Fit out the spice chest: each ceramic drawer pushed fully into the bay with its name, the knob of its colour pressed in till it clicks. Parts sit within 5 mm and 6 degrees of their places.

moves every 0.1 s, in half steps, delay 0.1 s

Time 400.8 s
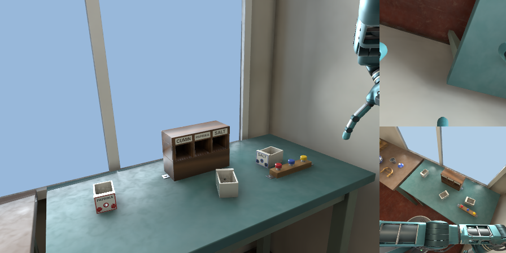C517 R630569421500600500475500597148t500416653i573542653m427542653e592501383

hold
R489490507499488504500
R475476517495472509500
R456460529493452513500e474488520
R441448536490434516500e464494523
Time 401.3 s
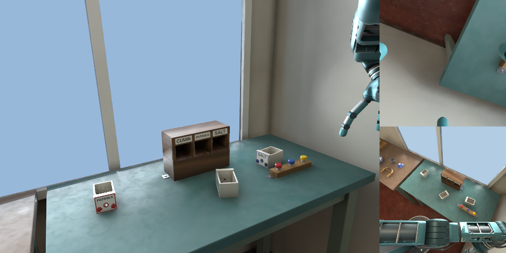C517 R627566424496600498462501593148t500416653i573542653m427542653e591499384

R430442541489426519500e455488525
R428436542489422519500e453478526
R426436542489420519500e452480523
R426434542491420518500e450482523
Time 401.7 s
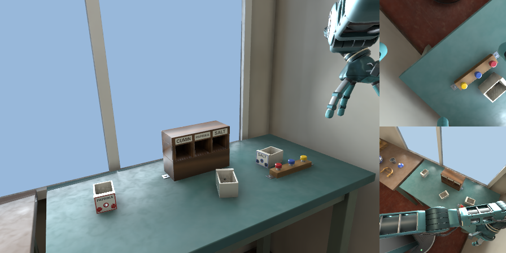C517 R612553432487598485420498559148t500416653i573542653m427542653e582496389

R425436537491420518500
R425434537492420516500
R426438535492420516500
R429440532493424514500
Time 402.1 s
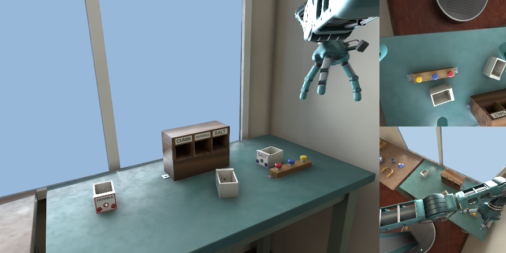C517 R596539440488595471401489505148t500416653i573542653m427542653e571493394

R442452526496438511500
R457462519497454509500
R475478510498472506500
hold
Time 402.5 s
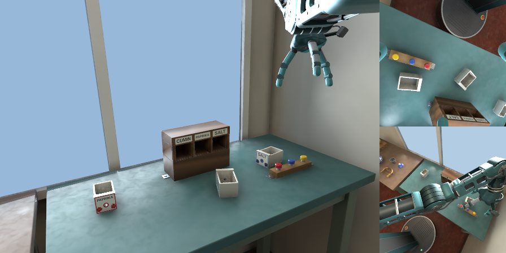C517 R585530445495593464408481465148t500416653i573542653m427542653e563489396

hold
hold
hold
R500500500 B502500498
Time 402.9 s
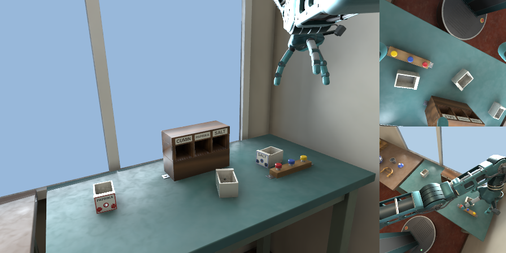C517 R585529445495593464409481463148t500416653i573542653m427542653e562489396

B511500489
B526499474
R502504507 B541498458
B548498452
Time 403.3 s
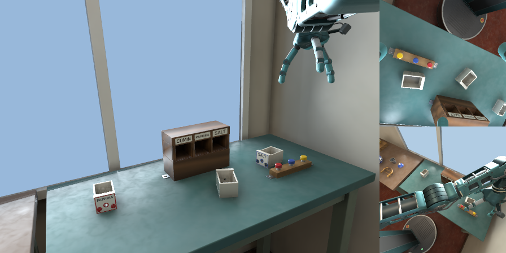C517 R591528448493593465407481467148t500416653i573542653m427542653e564489400

R502508511 B546498455
B537499464
B521499479
R499490485
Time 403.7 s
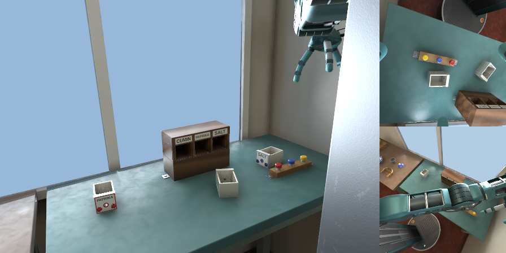C517 R607531464489593465404480479148t500416653i573542653m427542653e575489416

R496490486
hold
R497500503
hold
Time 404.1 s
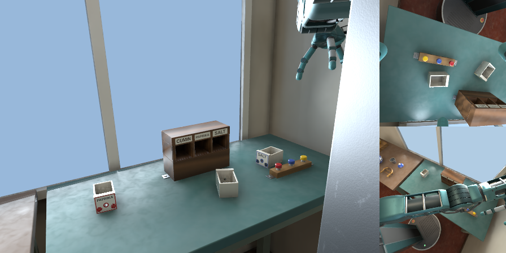C517 R607529461489593466404481479148t500416653i573542653m427542653e576488418

hold
hold
hold
hold
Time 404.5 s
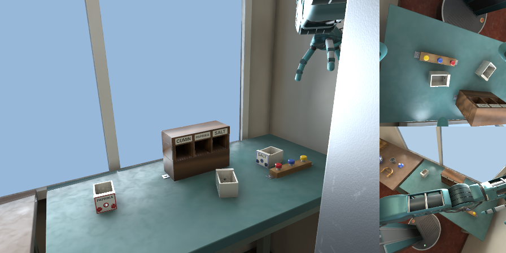C517 R607530462489593465404481479148t500416653i573542653m427542653e576488418

hold
R488524511502496501500t500503500i497498500m503498500
R475548517503494503500t500509500i492496500m508496500
R462570523507490505500t500512500i490494500m510494500
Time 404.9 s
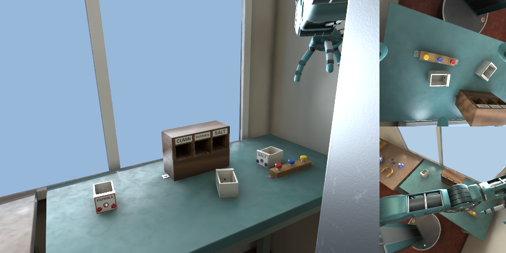C517 R605533463489593466405480478148t500418653i571541653m429541653e575490418

R453582526509486505500t500510500i491495500m509495500
R448592526511486506500t500508500i491495500m509495500
R448594526511486504500t500505500i491495500m509495500
R448594526513486505500t500505500i491495500m509495500
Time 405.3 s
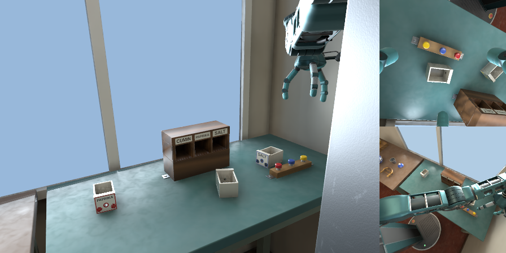C517 R596550469488595471408478468121t500431653i559534653m441534653e571501417

R447594524515486505500t500506500i491495500m509495500
R447594524515484505500t500507500i491495500m509495500
R448594520517484506500t500508500i491495500m509495500
R452590517518484504500t500508500i496498500m504498500
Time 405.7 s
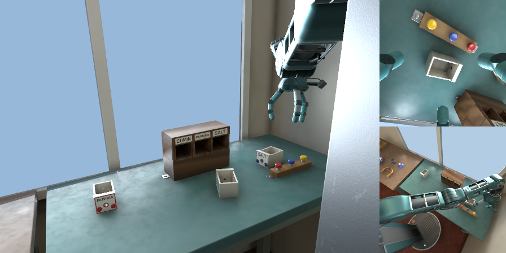C517 R584570474488597479413479455100t500438653i549528653m451528653e564514414

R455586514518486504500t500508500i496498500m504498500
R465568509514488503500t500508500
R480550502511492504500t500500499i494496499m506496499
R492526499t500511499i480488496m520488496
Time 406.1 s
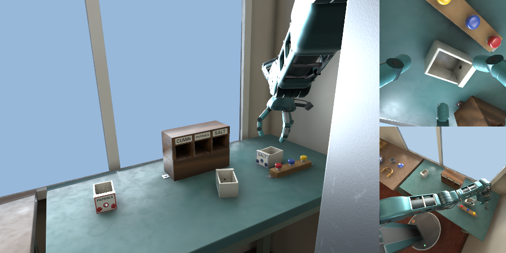C517 R576587477486598488419482445086t500448653i544526653m456526653e560525409

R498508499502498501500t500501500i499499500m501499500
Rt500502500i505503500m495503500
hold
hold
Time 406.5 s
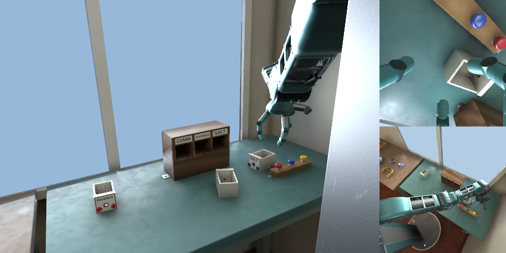C517 R575589477486598490419483443078t500450652i540523652m460523652e559528407

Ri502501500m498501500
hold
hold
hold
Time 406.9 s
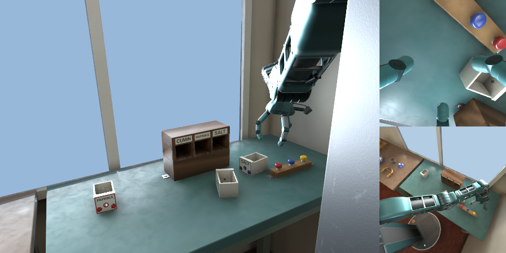C517 R575589477486598490419483443083t500450652i543525652m457525652e559528407

R485498488
R470498477
R451496464498502499500
R443494457
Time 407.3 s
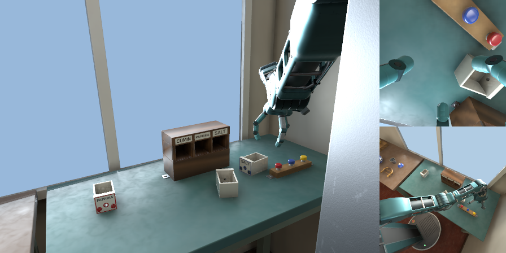C517 R571588474486599490419483443084t500450652i543525652m457525652e558531405

R441496456
R448498461
R462502470
R476508479499502502500
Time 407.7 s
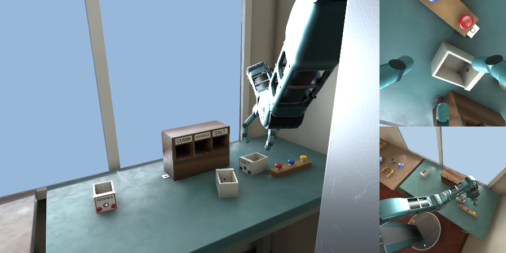C517 R560588465486599490419483444084t500450652i543525652m457525652e551541397

hold
R497502497500500500500
hold
hold
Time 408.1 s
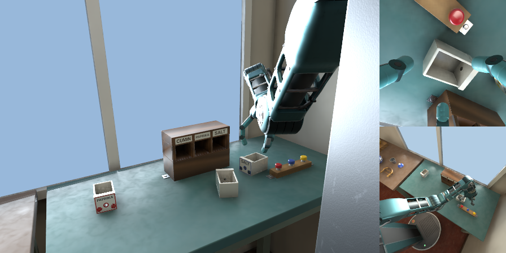C517 R558589463486599490418483445084t500450652i543525652m457525652e550543394

R500520500
R498538499500498500500
R495548496
R491548495
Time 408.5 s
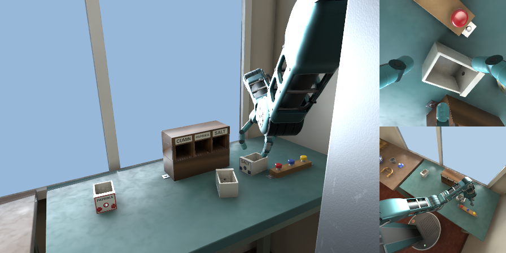C517 R557594463486598490419483444084t500450652i543525652m457525652e550544394

R487544493
R488534492
R492518493
R497508497
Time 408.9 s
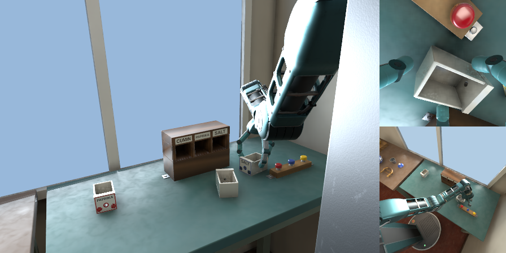C517 R555602461486598490419483444084t500450652i543525652m457525652e549546392

hold
hold
Rt500511500i490494500m510494500
R500498500t500515500i488493501m512493501
Ri488493501m512493501
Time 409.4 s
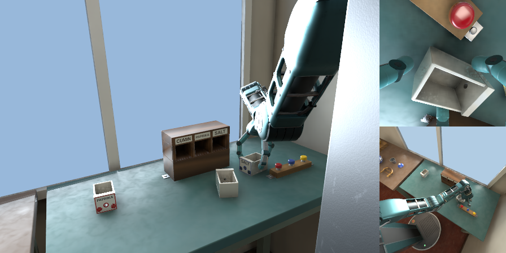C517 R555603461486599490419483444080t500452652i542524652m458524652e549546391

Ri488493500m512493500
Rt500506500i488493500m512493500
Rt500508500i487492499m513492499
Rt500511499
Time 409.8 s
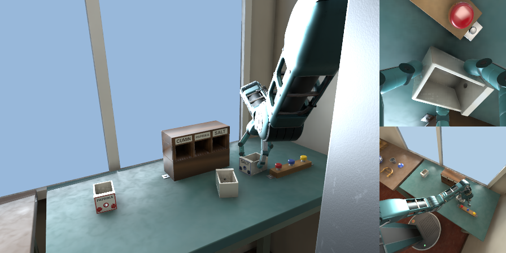C517 R555602461486599490419483444060t500462653i534520654m467519654e549546391

Rt500512497
Rt500514495m513493497
Rt500514494
hold
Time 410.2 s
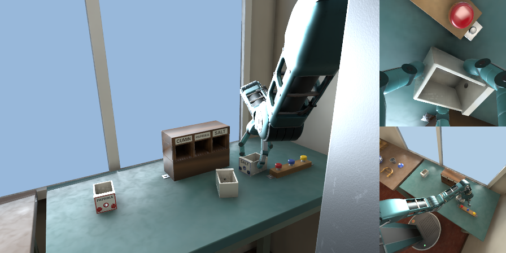C517 R555602461486598490419483444058t500465653i534519655m467519655e549546391

hold
R500476500
R500450500
R501440498502500501500
